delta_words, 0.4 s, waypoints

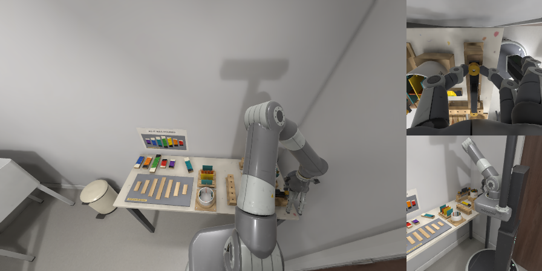R 501 791 368, 0 100 0, -12 0 -99, 21, tips 0 -24 175, 30 107 170, 0 20 178, -30 106 170. Base. Camera 922, 0 67 74, 100 0 0

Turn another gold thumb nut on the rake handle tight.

R right 1 cw 6 close 15t500522491i500492504m500465483r500490505 B500500500
